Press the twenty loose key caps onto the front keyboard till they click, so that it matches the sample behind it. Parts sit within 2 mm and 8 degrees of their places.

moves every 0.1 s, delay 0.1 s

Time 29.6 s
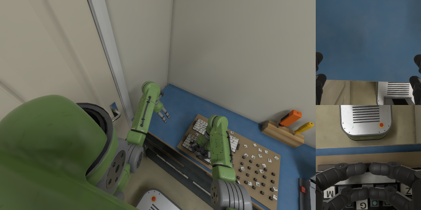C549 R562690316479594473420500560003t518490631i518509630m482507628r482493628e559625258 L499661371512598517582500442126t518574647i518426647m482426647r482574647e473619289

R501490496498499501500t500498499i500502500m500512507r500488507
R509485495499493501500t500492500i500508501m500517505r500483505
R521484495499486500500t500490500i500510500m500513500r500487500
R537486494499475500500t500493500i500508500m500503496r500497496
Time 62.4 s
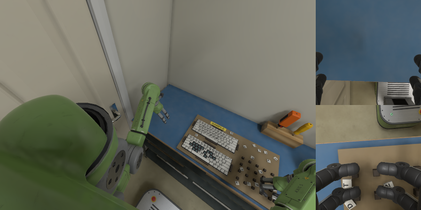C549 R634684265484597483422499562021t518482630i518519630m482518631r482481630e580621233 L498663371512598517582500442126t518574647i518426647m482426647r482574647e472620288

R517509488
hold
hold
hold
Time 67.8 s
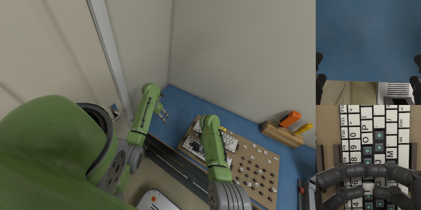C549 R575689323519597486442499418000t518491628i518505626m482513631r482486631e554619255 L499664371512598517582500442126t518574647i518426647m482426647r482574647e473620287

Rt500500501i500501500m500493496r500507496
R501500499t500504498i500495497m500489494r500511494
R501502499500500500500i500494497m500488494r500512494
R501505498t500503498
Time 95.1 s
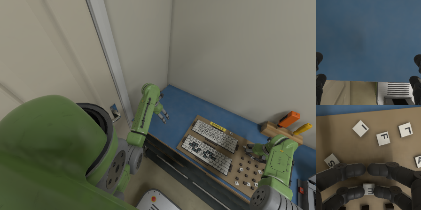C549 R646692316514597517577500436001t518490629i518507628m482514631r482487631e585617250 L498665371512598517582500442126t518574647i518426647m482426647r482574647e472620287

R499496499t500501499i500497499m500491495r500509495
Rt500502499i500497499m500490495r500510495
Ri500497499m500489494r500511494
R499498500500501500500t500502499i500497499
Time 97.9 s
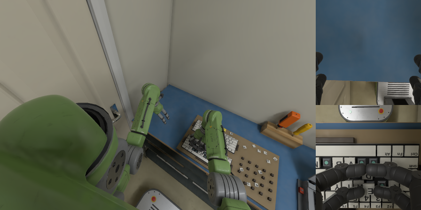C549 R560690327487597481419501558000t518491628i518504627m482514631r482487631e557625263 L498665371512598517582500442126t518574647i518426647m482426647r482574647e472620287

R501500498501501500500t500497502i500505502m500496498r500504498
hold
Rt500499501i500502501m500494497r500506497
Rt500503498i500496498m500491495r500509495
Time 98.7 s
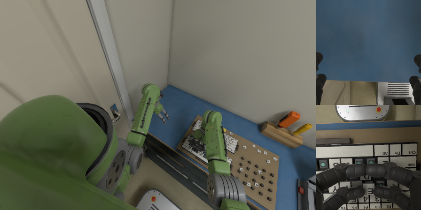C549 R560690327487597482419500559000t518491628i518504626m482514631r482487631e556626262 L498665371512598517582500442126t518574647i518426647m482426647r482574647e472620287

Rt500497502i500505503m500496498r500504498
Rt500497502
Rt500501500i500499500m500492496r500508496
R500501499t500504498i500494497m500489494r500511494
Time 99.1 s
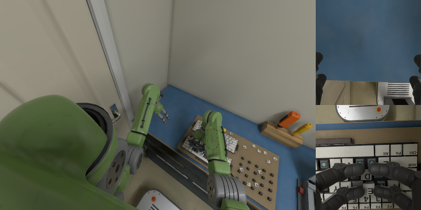C549 R560690327487597482419500559004t518488629i518508629m482514631r482487631e556626262 L498665371512598517582500442126t518574647i518426647m482426647r482574647e472620287

R500504499i500494496r500512493
R500505499t500502499i500497498m500490494r500510494
R500503499t500498501i500503501m500494497r500505497
R500501499t500494502i500509503m500500499r500499499
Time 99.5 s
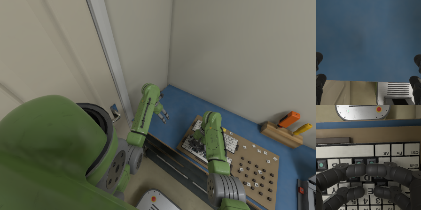C549 R560692327487597482419500559000t518491628i518504627m482514631r482487631e556626262 L498665371512598517582500442126t518574647i518426647m482426647r482574647e472620287

R500501498t500493503i500511504m500502500r500497500
Rt500495502i500509503r500497500
Rm500502500r500498500
R500498499
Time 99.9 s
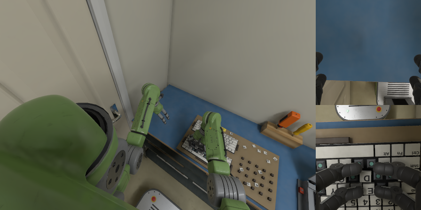C549 R560692327487597482419500559014t518485631i518515631m482515631r482485631e556626262 L498665371512598517582500442126t518574647i518426647m482426647r482574647e472620287

R500496499
R500495498t500506500i500495500m500495500r500505500
R499497497
R498498497i500495500m500495500r500505500
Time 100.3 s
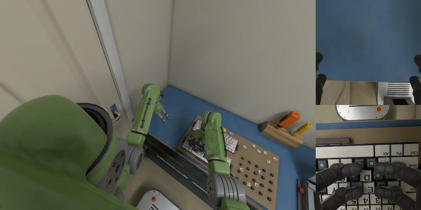C549 R560691327487597482419500559011t518487631i518514631m482514631r482486631e556626262 L498665371512598517582500442126t518574647i518426647m482426647r482574647e472620287

R499500498t500501499i500498499m500498499r500502499
R500503499t500503498i500495497m500495497r500505497
R500505498t500499499i500498499m500498499r500502499
R500507498t500501499i500495498m500495498r500505498
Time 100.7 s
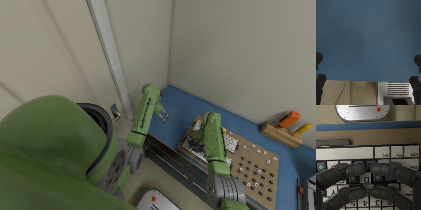C549 R560692327487597482419500559002t518491629i518509629m482509629r482491629e556626262 L498665371512598517582500442126t518574647i518426647m482426647r482574647e472620287

R500508498t500499502i500502502m500502502r500499502
R500509497r500498503
Rt500499501i500503502m500504504r500496504
hold
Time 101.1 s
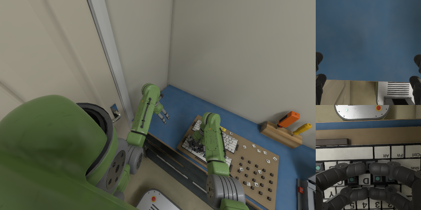C549 R560694328487598483419500559003t518490631i518509630m482507628r482493628e557627263 L499664371512598517582500442126t518574647i518426647m482426647r482574647e473621288

Rm500505505r500495505
Rm500506505
Rm500506506r500494506
Rm500507506
R500502497m500508507r500493507
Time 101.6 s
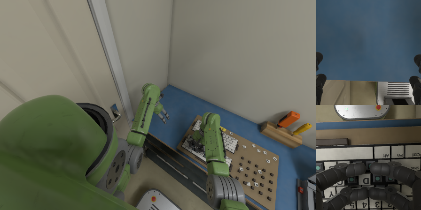C549 R560693328487598484420500559004t518490631i518510631m482507628r482493628e556627262 L499665371512598517582500442126t518574647i518426647m482426647r482574647e473621288

R500492497
R506485493498499501500t500495500i500506500m500515506r500486506
R516482488498499501500t500489500i500511500m500516501r500484501
R529484480498498502500m500508497r500491497
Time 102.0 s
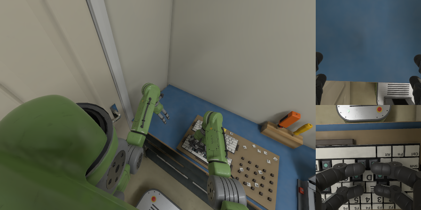C549 R561690326487598482419500559006t518489631i518511631m482515634r482486634e556626260 L499665371512598517582500442126t518574647i518426647m482426647r482574647e472620287

R543486471497497502500m500501496r500498496
R551490466496497502500i500503500
R554494466496497502500
R555497466496497502500
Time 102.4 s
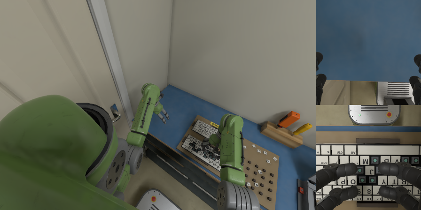C549 R580684314485596478417499556026t518479631i518521631m482522631r482478631e563625256 L498664371512598517582500442126t518574647i518426647m482426647r482574647e472620287

R555499466496496502500
R555501466496496502500
R555504466496496501500
R548508469496497501500
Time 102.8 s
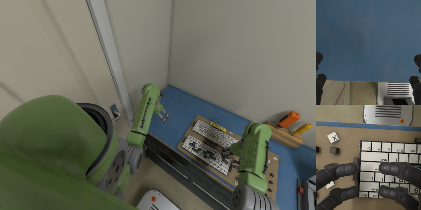C549 R604684300482595473414499551026t518479631i518521631m482522631r482478631e572622252 L498665371512598517582500442126t518574647i518426647m482426647r482574647e472620287

R535512476497498501500
R521510486
R509505494499499499500
hold
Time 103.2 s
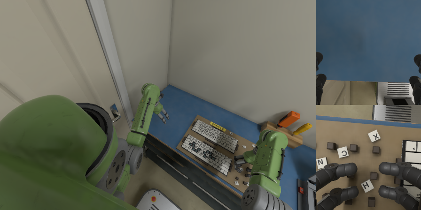C549 R617688292481593469413499549026t518479631i518521631m482522631r482478631e580621251 L498664371512598517582500442126t518574647i518426647m482426647r482574647e472620287

hold
hold
hold
R499505499
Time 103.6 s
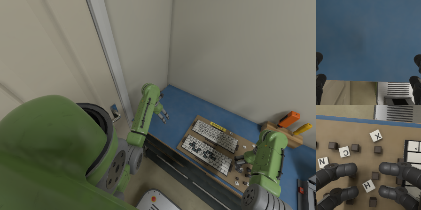C549 R618688291482593468413500549026t518479631i518521631m482522631r482478631e581621251 L498664371512598517582500442126t518574647i518426647m482426647r482574647e472620287

R499511499
R499511499
R500507499t500503500i500497500m500497500r500503500
R500504499t500505500i500495500m500495500r500505500
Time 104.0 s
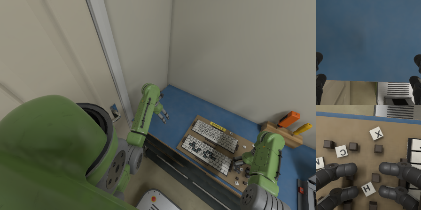C549 R617692291482593468413500549026t518479631i518521631m482522631r482478631e580622252 L498665371512598517582500442126t518574647i518426647m482426647r482574647e472620287

Ri500495500m500495500r500505500
Rt500503500i500495500m500495500r500505500
Rt500502500i500495500m500495500r500505500
Rt500502500i500495500m500495500r500505500
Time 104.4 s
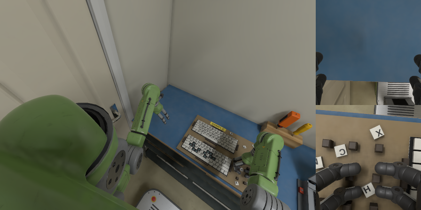C549 R617693291482593468413500549016t518484631i518516631m482516631r482484631e581623252 L498664371512598517582500442126t518574647i518426647m482426647r482574647e472620287

Rt500503500i500495500m500499500r500501500
R499500498t500504500
Rt500504500
Rt500499500m500498499r500502499
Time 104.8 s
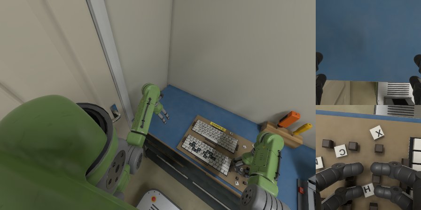C549 R617693291482593468413500549007t518487631i518510631m482515631r482485632e581623252 L498665371512598517582500442126t518574647i518426647m482426647r482574647e472620287

Rt500500499i500496498m500495498r500505498
Rt500502497i500493495m500491495r500509495
Rt500505496i500490494m500488493r500512493
R500498499t500505497m500488494r500512494
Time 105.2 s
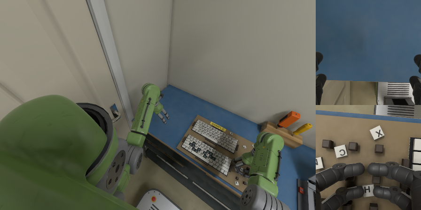C549 R617693291482593468413500549001t518489629i518506628m482513630r482486631e580623251 L498665371512598517582500442126t518574647i518426647m482426647r482574647e472620287

R500497499i500495498
R499495499t500499502i500502502m500494498r500506498
R499493499t500498501i500503502m500496498r500504498
R499491499t500498501i500503502m500496498
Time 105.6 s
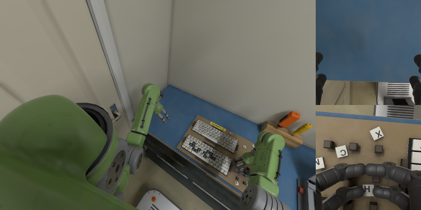C549 R617692291482593468413500549000t518490628i518503627m482513631r482486631e580622251 L498665371512598517582500442126t518574647i518426647m482426647r482574647e472620287

R500490499t500500499i500501500m500494497r500506497
Rt500503499i500496498m500491495r500510495
R500498499t500505497i500494496m500489493r500512493
Rt500504499m500489494
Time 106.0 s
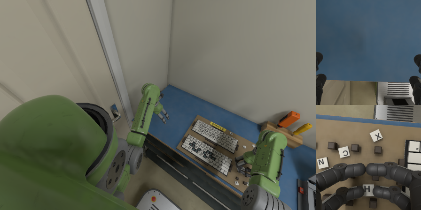C549 R617689291482593469413500549000t518490629i518505628m482513631r482486631e580621251 L498664371512598517582500442126t518574647i518426647m482426647r482574647e472620287

Rt500501500i500498499m500491495r500509495
R499499499t500497502i500503502m500496498r500504498
hold
R497497500500496500500
R495492501500489500500t500502499i500498499m500493496r500508496
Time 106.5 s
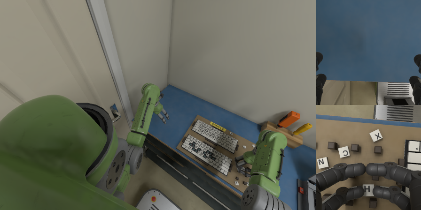C549 R617689291482593468413500549000t518489630i518505629m482513631r482486631e580621251 L498665371512598517582500442126t518574647i518426647m482426647r482574647e472620287

R491490504500478500500t500505497i500494496m500489494r500512493e489492502 Le500501501
R487491506500468500500i500493496
R483492509500462500500i500495497
R483494509500460500500t500499501i500501501m500494497r500506497
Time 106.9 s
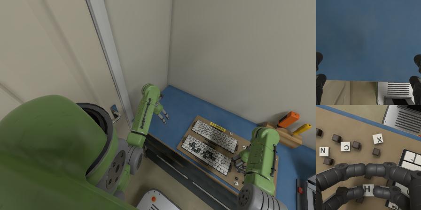C549 R614687293493593465402500520000t518491628i518503627m482513631r482486631e575620252 L498666371512598517582500442126t518574647i518426647m482426647r482574647e472622287

R483495510500460500500t500497501i500503502m500496498r500504498
R483497511500460500500t500498501
R483498512500460500500t500499500i500501500m500494497r500506497
R483498513500460500500t500503498i500496497m500491495r500510495
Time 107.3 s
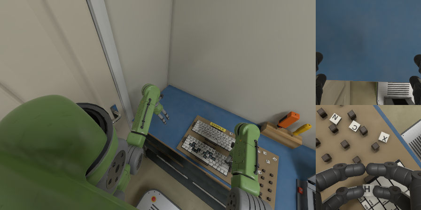C549 R607685298514593467408500460001t518489629i518505629m482513631r482486631e566621249 L498666371512598517582500442126t518574647i518426647m482426647r482574647e472622287

R483498513500460500500t500505498i500493496m500489494r500512494
R482499514500460500500t500504498i500494497r500512493
R481500514500460500500t500501500i500498500m500491496r500509495
R480501514501460500500t500498501i500503502m500496498r500504498
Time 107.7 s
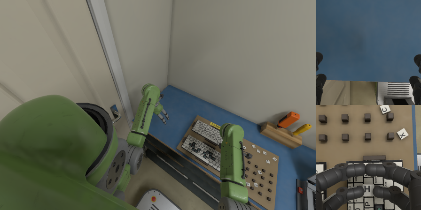C549 R601684304529593478441499419000t518491628i518503627m482513631r482486631e558623243 L498666371512598517582500442126t518574647i518426647m482426647r482574647e472622287

R480501515501460501500
R479502515500460501500
R478503515501460500500t500502499i500498499m500492496r500508496
R477504514501460500500t500504498i500494496m500489494r500512494
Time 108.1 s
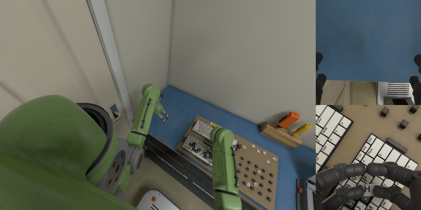C549 R593685312536593499498499400000t518489629i518505629m482513631r482486631e553626236 L499666371512598517582500442126t518574647i518426647m482426647r482574647e472622287

R477505514501460500500
R476506514500460500500r500512493
R478508512500465501500t500499501i500501501m500494497r500506497
R484509509501474501500t500498501i500503502m500496498r500504498
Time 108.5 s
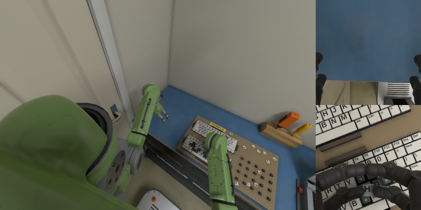C549 R581687320529593521562499422000t518491628i518503627m482513631r482486631e551628230 L499666371512598517582500442126t518574647i518426647m482426647r482574647e472622288

R491508504501484501500t500498501
R496504501t500499500i500500499m500494497r500506497
Rt500503498i500496497m500490495r500510494
Rt500504497i500493496m500488493r500512493
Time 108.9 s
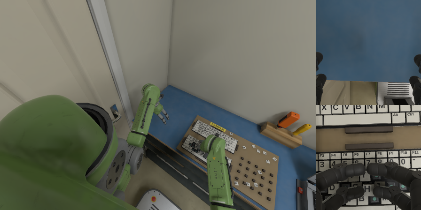C549 R576690323521593529581500441001t518489629i518506629m482513631r482486631e551629229 L499666371512598517582500442126t518574647i518426647m482426647r482574647e472622287

Rt500504498i500495497
R500501498t500501500i500498499m500491495r500509495e500506500 Le500506502
R500505498t500498502i500503502m500496498r500504498
R500506499t500497501i500504502
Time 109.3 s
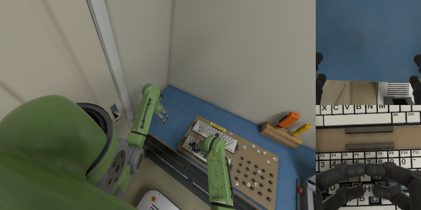C549 R576690323521593529580500441000t518491628i518503627m482513631r482486631e551629229 L499665371512598517582500442126t518574647i518426647m482426647r482574647e472622288

R500503500t500496501i500507502m500499498r500501498
R500502499t500496501i500509502m500502499r500499499
R500501498t500496501i500509502r500498499
Rm500503500
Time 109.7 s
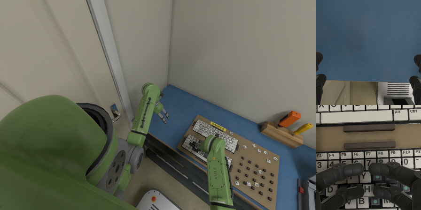C549 R576691323521593529580500440007t518487630i518510629m482514630r482486631e551629229 L499664371512598517582500442126t518574647i518426647m482426647r482574647e472621288

hold
R500498499m500501500
R500496499
R500496499t500506500i500495500m500495500r500505500
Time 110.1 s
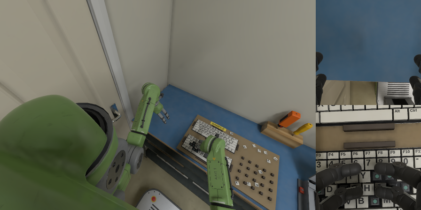C549 R576691323521593529580500440015t518484631i518516631m482516630r482484630e551629228 L499664371512598517582500442126t518574647i518426647m482426647r482574647e473621288

R500497500
Ri500495500
R501500499t500500499i500498499m500499500
R501503499t500501498i500495497m500496498r500504498
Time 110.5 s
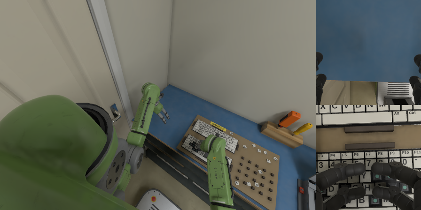C549 R576690323521593529580500440006t518490631i518511631m482512630r482489630e551629229 L499664371512598517582500442126t518574647i518426647m482426647r482574647e473621288

R500506499t500499500i500499499m500499500r500501500
R499507498t500502499i500496498m500496498r500504498
R499508498t500500501i500502501m500500501r500499501
R500510497t500501500i500498500m500498500r500502500
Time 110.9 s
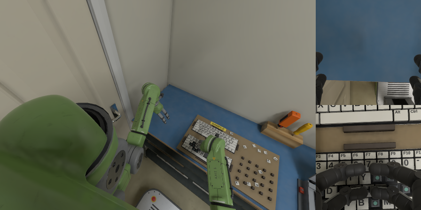C549 R576691323521593529580500440003t518489629i518508629m482510629r482491629e551629229 L499664371512598517582500442126t518574647i518426647m482426647r482574647e473621288

Rt500503499i500495498m500495499r500505499
R500508497t500500501i500502501m500501503r500498503
Ri500503502m500502504r500497504
Rm500503505r500495505
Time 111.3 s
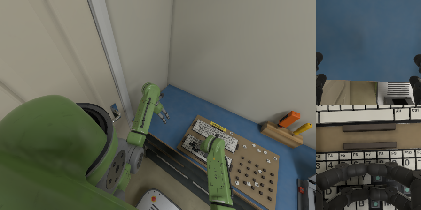C549 R577692324521593529580500440000t518491629i518506629m482508627r482493627e551629230 L499664371512598517582500442126t518574647i518426647m482426647r482574647e473622288

Rm500504505
Rm500505506r500494506
R500503497r500493506
R500493497m500506506
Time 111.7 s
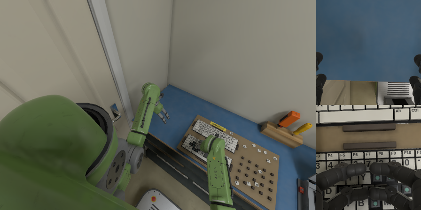C549 R577692324521593529580500441003t518490631i518510631m482507628r482493628e551629230 L499664371512598517582500442126t518574647i518426647m482426647r482574647e473622289

R505486496t500494500i500506500m500513505r500487505
R516482493501499499500t500489500i500511500m500515501r500485501
R530484487500498499500t500490500i500511500m500509498r500491498
R544487482500498500500m500503497r500497497
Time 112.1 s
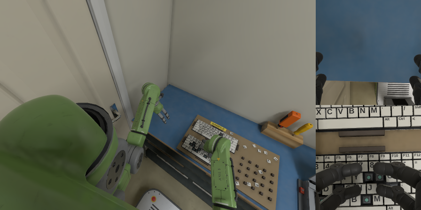C549 R581686321521593529581500441018t518483631i518516631m482520633r482479633e551628227 L499664371512598517582500442126t518574647i518426647m482426647r482574647e472621288

R553490480500498500500
R555493479500497500500
R555496479500497500500
R555498479500498499500
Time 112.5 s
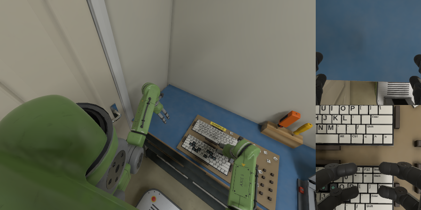C549 R601683314519593530583500444026t518479631i518521631m482521631r482478631e555627226 L499664371512598517582500442126t518574647i518426647m482426647r482574647e473621288

R555499479500498499500
R555501479500498499500
R555503479500498499500
R555506479500498499500
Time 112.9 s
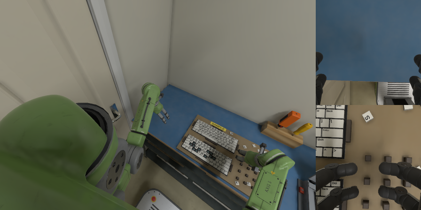C549 R628683304518593531585501448026t518479631i518521631m482521631r482478631e563626228 L498664371512598517582500442126t518574647i518426647m482426647r482574647e472621288

R548508481500498499500
R536511485499498499500
R521509491
R507504496
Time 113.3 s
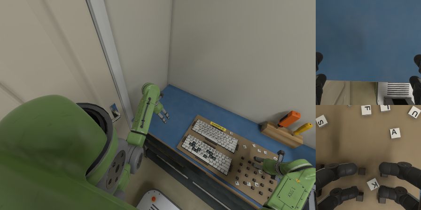C549 R646687297517594531587500451026t518479631i518521631m482521631r482478631e573625231 L498664371512598517582500442126t518574647i518426647m482426647r482574647e472621288

R500500499
hold
hold
hold
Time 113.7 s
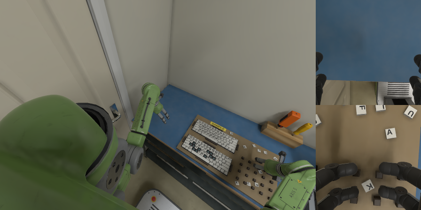C549 R647688297518593531587500451026t518479631i518521631m482521631r482478631e575625231 L498664371512598517582500442126t518574647i518426647m482426647r482574647e472621288

hold
R499500500
hold
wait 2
R499505499
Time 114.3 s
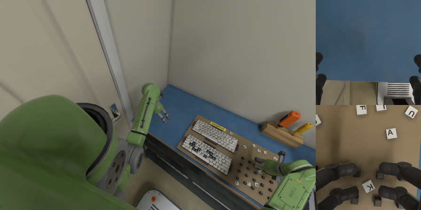C549 R647688297518593531587499451026t518479631i518521631m482521631r482478631e574625231 L498664371512598517582500442126t518574647i518426647m482426647r482574647e472621288

R499510499
R499510499
R500507499t500503500i500497500m500497500r500503500
R500504499t500506500i500495500m500495500r500505500
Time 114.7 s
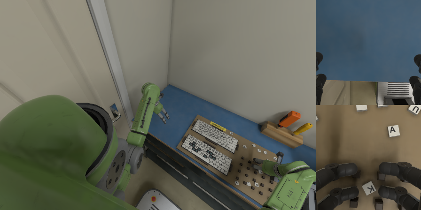C549 R647691297518593531587500451026t518479631i518521631m482521631r482478631e574626231 L498664371512598517582500442126t518574647i518426647m482426647r482574647e472621288

R499502499t500505500i500495500m500495500r500505500
Rt500504500i500495500m500495500r500505500
Ri500495500m500495500r500505500
Rt500502500i500495500m500495500r500505500
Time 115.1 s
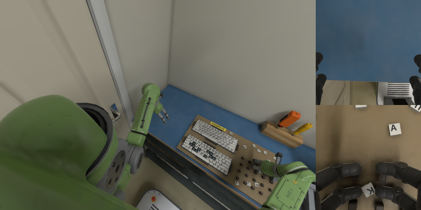C549 R647693297518593531587500451016t518484631i518516631m482516631r482483631e574626231 L498664371512598517582500442126t518574647i518426647m482426647r482574647e472621288

Rt500503500i500495500m500495500r500505500
Rt500504500i500496500m500499500r500501500
Rt500504500m500500499
Rt500500498i500498498m500496497r500505497
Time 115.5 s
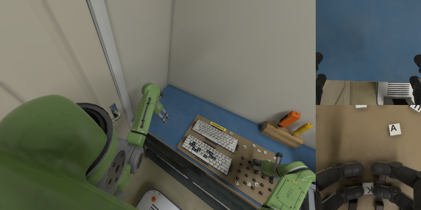C549 R647692297518593531587499451007t518488631i518511631m482514632r482486632e575626231 L498664371512598517582500442126t518574647i518426647m482426647r482574647e472621288

Rt500501498i500495497m500492496r500508496
Rt500503497i500492495m500488494r500512494
Ri500492495r500512493
R500498500i500495497
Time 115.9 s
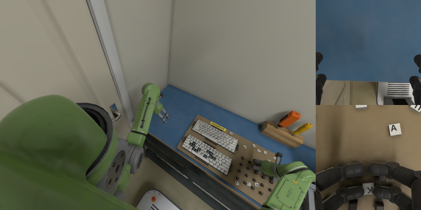C549 R647693297518593531587499451002t518489629i518507629m482514631r482486631e575626231 L498664371512598517582500442126t518574647i518426647m482426647r482574647e472621288

R500497500t500500499i500499500m500490495r500510495
R499495499t500497502i500504503m500495498r500505498
R499493499
R499491499t500499501i500502501m500494497r500506497
